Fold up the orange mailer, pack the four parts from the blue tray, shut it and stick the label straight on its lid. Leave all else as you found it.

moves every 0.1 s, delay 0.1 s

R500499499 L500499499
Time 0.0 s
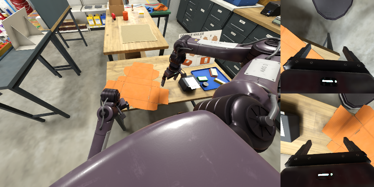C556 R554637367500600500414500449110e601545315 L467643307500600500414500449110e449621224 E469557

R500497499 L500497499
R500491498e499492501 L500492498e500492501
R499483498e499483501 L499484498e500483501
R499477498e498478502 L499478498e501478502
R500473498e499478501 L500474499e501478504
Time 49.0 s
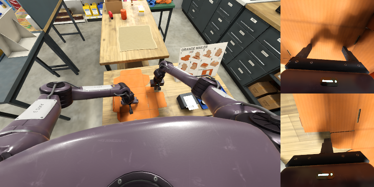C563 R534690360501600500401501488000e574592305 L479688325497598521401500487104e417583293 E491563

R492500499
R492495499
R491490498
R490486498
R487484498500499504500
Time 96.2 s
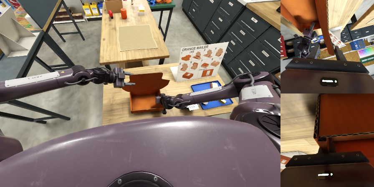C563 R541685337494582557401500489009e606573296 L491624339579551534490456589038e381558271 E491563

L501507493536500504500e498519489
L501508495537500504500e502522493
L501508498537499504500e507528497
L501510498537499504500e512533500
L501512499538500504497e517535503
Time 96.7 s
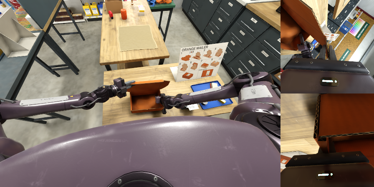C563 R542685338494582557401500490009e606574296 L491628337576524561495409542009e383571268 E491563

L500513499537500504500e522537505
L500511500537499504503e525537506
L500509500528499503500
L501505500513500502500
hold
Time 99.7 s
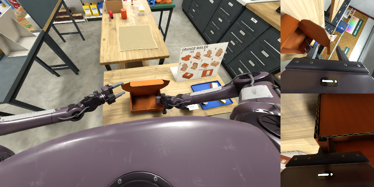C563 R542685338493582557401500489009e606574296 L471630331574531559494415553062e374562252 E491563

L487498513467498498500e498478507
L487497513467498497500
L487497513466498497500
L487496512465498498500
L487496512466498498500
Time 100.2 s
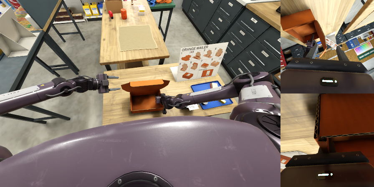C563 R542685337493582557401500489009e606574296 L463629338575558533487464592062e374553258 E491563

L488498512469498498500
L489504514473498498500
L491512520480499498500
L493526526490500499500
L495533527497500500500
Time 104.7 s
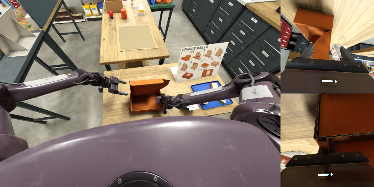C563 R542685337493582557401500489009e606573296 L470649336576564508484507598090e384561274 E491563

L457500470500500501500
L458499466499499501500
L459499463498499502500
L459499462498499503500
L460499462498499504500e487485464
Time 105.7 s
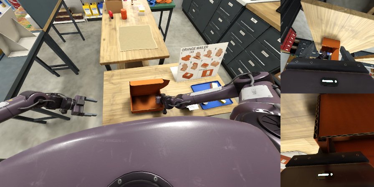C563 R542685338493582557401500488009e606574296 L423649296569572508478510597090e369550230 E491563

L472499473498499503500
L482499482
L491499491499500501500
hold
hold
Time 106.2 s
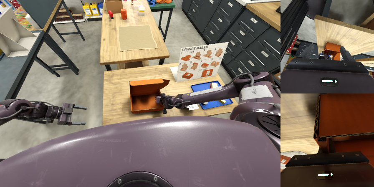C563 R542685338493582557401500488009e606574296 L414648288567574507476512596090e370549222 E491563

hold
hold
hold
R501500500500500500500
hold
hold
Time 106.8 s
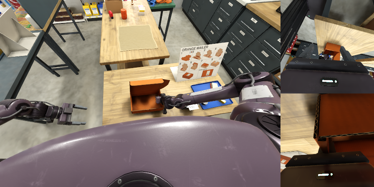C563 R542685337493582557401500488009e606573296 L414648287567574507477512597090e369549222 E491563

hold
R501500499500500500517
hold
hold
hold
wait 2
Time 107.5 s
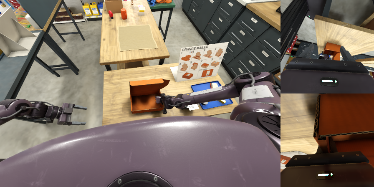C563 R542685337493582557401500488026e607573296 L414648287567574507477512597090e370549222 E491563

R501501499501500500500
R501496500502500500500
R501491500503500500500
R500476498
R501460494501500501525
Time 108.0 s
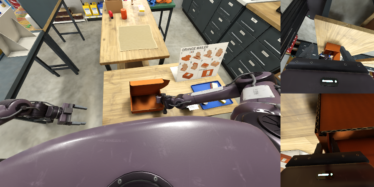C563 R542682337493581558401500488026e609571294 L414648287567574507477512596090e369549221 E491563

R506453489498499500500e524472483
R512455484494498499500
R523467478488496498500
R536481472482494497500
R546490473481493496500
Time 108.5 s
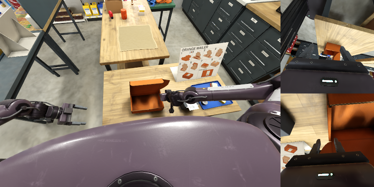C563 R549661329492588547401500483051e623557280 L414649287567574507477512597090e369549222 E491563

R552496478483492496500
R556501486488491497500
R558504495495490499500
R558506499498489500500
R557505500500489500500
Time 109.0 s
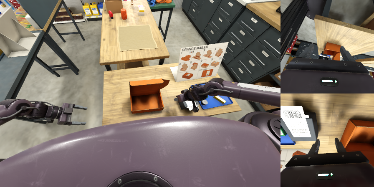C563 R578660321490596526406500467051e629548259 L413649287567574507477512597090e369549222 E491563

R556505501500490500500
R555505501500490499500e502497484
R555505502500489499500e502500490
R555505501500490500500e501500496
R555505501500490500500e501500503
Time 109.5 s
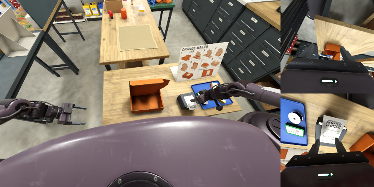C563 R608662323486596524415500448051e630545251 L413648288567574507477512597090e369549222 E491563

R555505500500489500500e500502508
R554504501500490500500e499504512
R552504501501490499500
R541504500500492499500
R527502500500495500500
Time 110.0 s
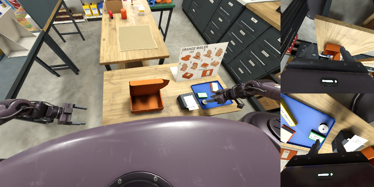C563 R638666323481596521427500432051e629548257 L413648288567574507477512597090e369549222 E491563

R513500500
hold
R499499498500500499500
hold
hold
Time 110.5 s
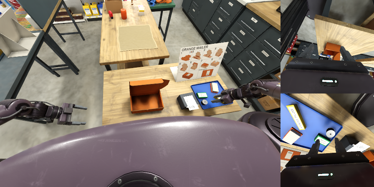C563 R643666323481596520429500430051e629548259 L413648287567574507477512597090e369549222 E491563

B500495500
B500484500
B500470500
R505503500 B500459500
B499452500
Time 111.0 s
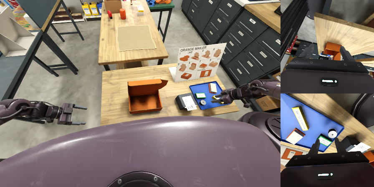C563 R644665324481596520429501430051e634548260 L415649288567574507477512597090e374549223 E491563

B499451501
B500455501
B500464500
B500476500
B500490500
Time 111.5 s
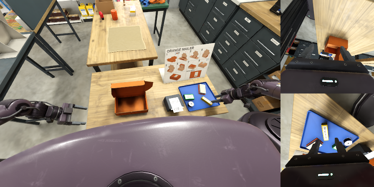C563 R642667323480596520429500430051e628548258 L412648287566574507476512596090e367549222 E491563

hold
hold
hold
hold
hold
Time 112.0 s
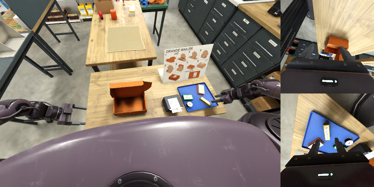C563 R643666324481596520429501430051e630548259 L414649288567574507477512597090e370549222 E491563

hold
hold
hold
hold
R497507500
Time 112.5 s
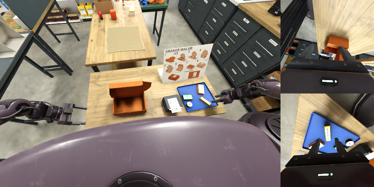C563 R643666324481596520429500430051e629548259 L413648288567574507477512597090e369549222 E491563

R496517503
R494528505
R492535507
R492533506
R494525504
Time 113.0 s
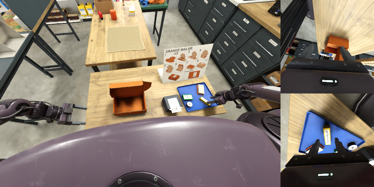C563 R640680326480596519429500430051e626555270 L413648288567574507477512596090e369549222 E491563

R496517502
R497510500
R499504500
R499500500
hold
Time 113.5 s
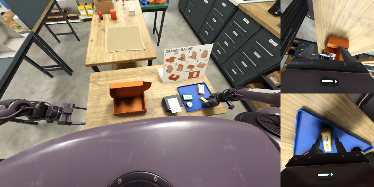C563 R638687328481596520429500430051e624559274 L413648287567574507477512597090e369549222 E491563

R500499499500499500460
hold
R500499499500500500500
hold
hold
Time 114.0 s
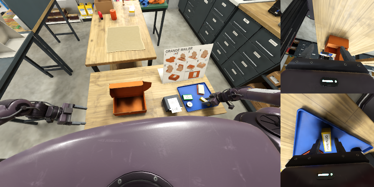C563 R638687327480596520429500429034e624559274 L413648287567574507477512597090e369549222 E491563

hold
hold
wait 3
R501499499
hold
hold
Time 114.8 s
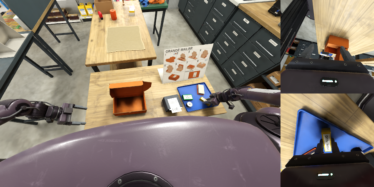C563 R639687328480596520429500429024e624559274 L413648287567574507477512597090e369549222 E491563

hold
R500490499
R500479499
R500463499
R498452498
R491451497500501500500
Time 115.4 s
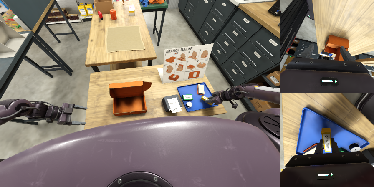C563 R639675327481596520429500430024e628551264 L413648287567574507477512596090e369549221 E491563

R481458497500503500500
R466473496499505501500
R453487495499507501500
R445495494500508500500e502499487
R442497493500508500500e501500492
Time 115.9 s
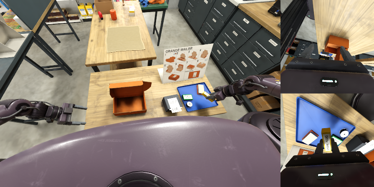C563 R622660326483596521423500436024e630546252 L413648288567574507477512597090e369549222 E491563

R442498493501508500500e500501498
R443498493500509500500e500502504
R442498493500509501500
R442498493500508501500
R442499493500508501500
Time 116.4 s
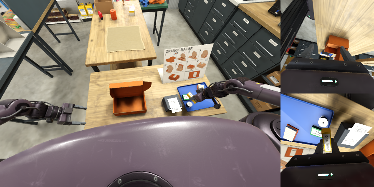C563 R590659323487596524413500450024e630547255 L413648288567574507477512597090e369549222 E491563

R443498493500508500500
R443498493500508500500
R442498492500509500500
R442498492500509500500e480514554
R443498493500509500500e471516559
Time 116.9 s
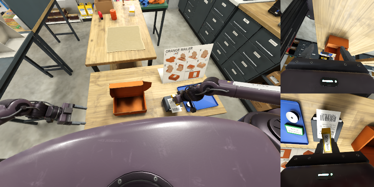C563 R558658319491596526406500465024e624554278 L413648288567574507477512597090e369549222 E491563

R445498494500508500500e463517559
R445498493500508501500e453519556
R444498493500507501500e446519553
R443500493500504500500e439520548
R442501493500501500500e436520539
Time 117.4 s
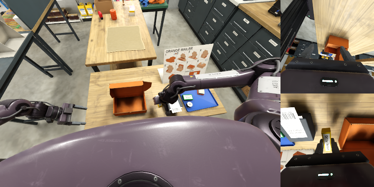C563 R527658315494596527402500478024e598564307 L414648287567574507477512596090e369549221 E491563

R442501494500498500500e436518529
R442502494500496500500e438515521
R443502494500495500500e440512514
R443502494500495501500e442510508
R443502494500495501500e443508503
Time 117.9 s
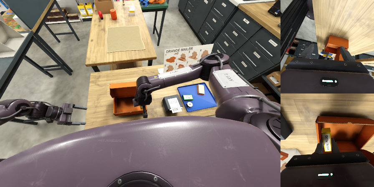C563 R495659313493596526404501473024e564572318 L414648287567574507477512597090e370549221 E491563

R443502495500495501500e445507498
R446505496e448507493
R458515501500503500500e457510490
R471527505500508500500e467514487
R485538509501512501500e481524483
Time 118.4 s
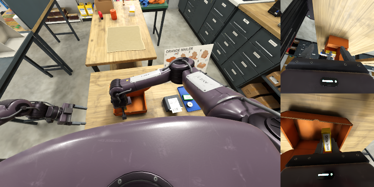C563 R467665312493596526404501472024e539578314 L414648287567574507477512597090e370549221 E491563

R496544511501514501500e493534479
R502540508500510501500e501533479
R503531503500504501500e504526483
R503520501e504517488
R503511500e502510493
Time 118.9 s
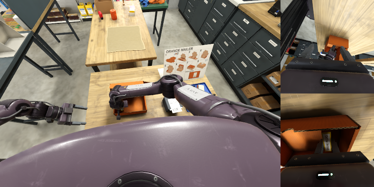C563 R464685316497596527401500488024e538592304 L414648287567574507477512597090e370549221 E491563

hold
R502501499501501500500
hold
hold
hold
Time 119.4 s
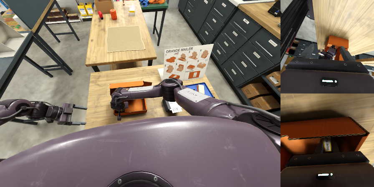C563 R464687316497596528401500488024e538593303 L414648287567574507477512597090e370549221 E491563

hold
R502499500
R503499500
hold
hold
hold
R501499499500500500511
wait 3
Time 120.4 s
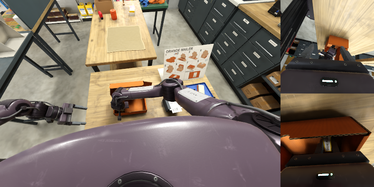C563 R464687316497596528401500488024e539593304 L414648287567574507477512597090e370549221 E491563

hold
hold
R501495499
R501488499e504504498
R502475499500497500500e508503500
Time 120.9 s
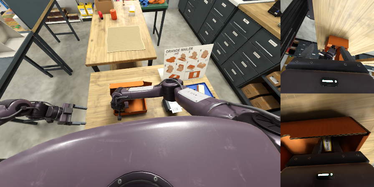C563 R464686316497596528401500488035e540594303 L414648287567574507477512597090e370549221 E491563

R503461496500493500500e509496506
R507454494500490500540e510490510
R513454492500487500540
R523463494500489500540e521485515
R537477497500495499540e528477519
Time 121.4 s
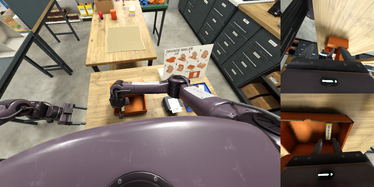C563 R468664314491596527404499472035e549589309 L414649287567574507477512597090e370549221 E491563

R549488499500502499540e535472519
R556494500500506500533e543479511
R558497501499507500500e548489501
R558498501499508499500e550492495
R558498501500508499500
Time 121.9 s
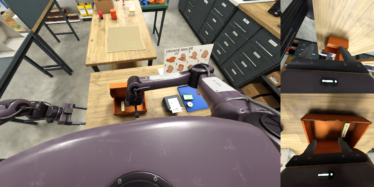C563 R495659314493596527403500478075e574580312 L414648287567574507477512597090e370549221 E491563

R558498501500508500500
R557498502500507500500
R556498504500507500500
R556500507500507500500e550479471
R557502511500505500500e548474466
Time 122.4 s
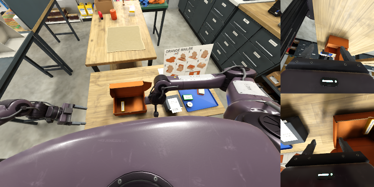C563 R526658316498596528400500492079e604572299 L414648287567574507477512597090e370549221 E491563

R556503515500504500500
R555503516500504500500
R555503516500504500500
R554503515500504500500
R554504515500504500500
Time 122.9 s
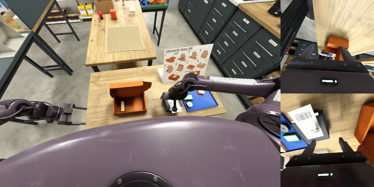C563 R557660325500596528400500500079e622559279 L413648287567574507477512597090e369549222 E491563

R554504516500503500500
R553503516500503500500
R553503516500504500500
R553503516500504500500
R554503516501504500500
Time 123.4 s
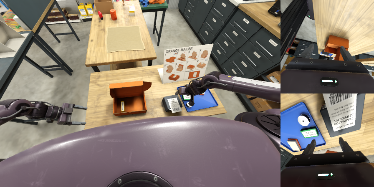C563 R586662334502596527400500507079e627552268 L413648287567574507477512597090e369549222 E491563

R554503515501504500500
R553503515500504500500
R553503515500504500500
R553503516500504500500
R552503516500503499500
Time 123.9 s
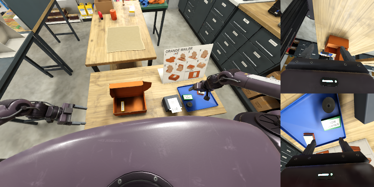C563 R616664343504596527401500514079e627552267 L413648287567574507477512597090e369549222 E491563

R549503515500503499500
R540502511501503500500
R528501507501502500500
R516500504
R506499501500501499500
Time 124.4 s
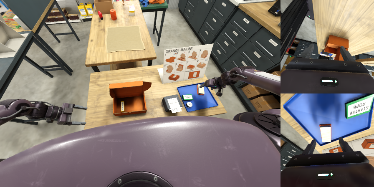C563 R637666350505596527402500519079e626555270 L413648287567574507477512596090e369549221 E491563

hold
hold
hold
hold
R498499498
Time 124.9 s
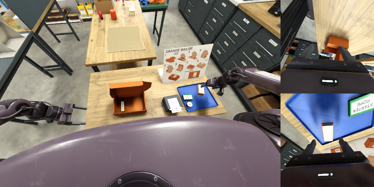C563 R638666350506596527402500519079e626555271 L413648287567574507477512597090e369549222 E491563

hold
hold
hold
R499509502
R499519505
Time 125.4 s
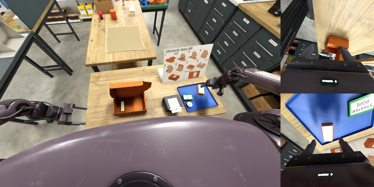C563 R638667351506596527402500519079e626556272 L413648287567574507477512597090e369549222 E491563

R499529508500499500500
R499535510
R499533508500499500500
R500525505
R501516503
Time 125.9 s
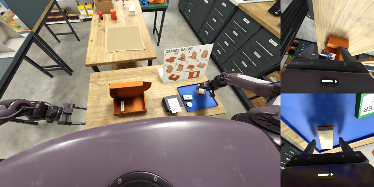C563 R637684355505596527402500518079e619567281 L413648287567574507477512596090e369549221 E491563

R501510502
R500505501
hold
hold
R500499499500500500460
hold
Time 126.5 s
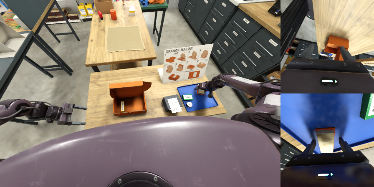C563 R637687356505596527402500518079e617570283 L413648287567574507477512597090e369549221 E491563

hold
hold
hold
hold
hold
hold
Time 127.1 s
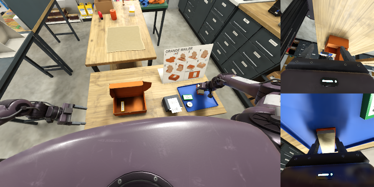C563 R637687356505596527402500518054e617570283 L413648287567574507477512597090e369549221 E491563

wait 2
R500491499
R500481499
R500466499
R499454499
R494451497
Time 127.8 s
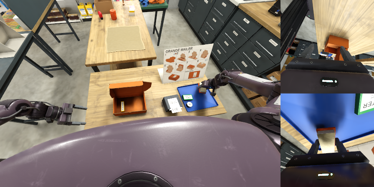C563 R637674356505596527402500518054e622562277 L413648287567574507477512597090e369549221 E491563

R486456496500499500500
R473468493500498500500
R460480491500498501500
R451489488500497500500
R447492487500496500500
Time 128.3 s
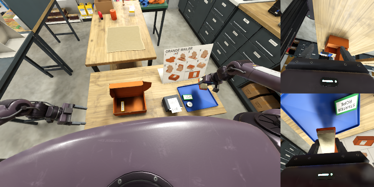C563 R620659352504596528401500515054e626553269 L413648287567574507477512597090e369549222 E491563

R446493486500497500500
R446493487500497501500
R446493487500496501500
R446494486500496500500
R446496486500495500500e494506515
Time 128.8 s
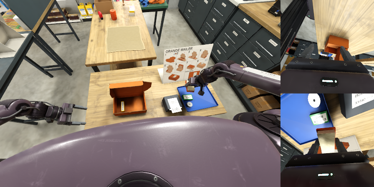C563 R591655345503596528400500508054e626554270 L413648287567574507477512597090e369549222 E491563

R446497486500493500500e493508517
R446499485500490500500e490510520
R446503484499489500500
R447503484500488501500
R447503483500488501500
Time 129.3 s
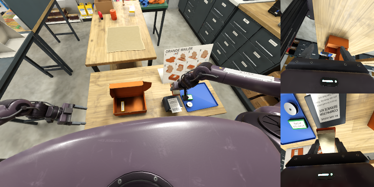C563 R561656337497596528401500489054e621559280 L413649287567574507477512597090e369549222 E491563

R445503483500488500500
R444503483500488500500
R445503483500489500500e471519531
R446503483500490500500e467519531
R447503484500492500500e463519530
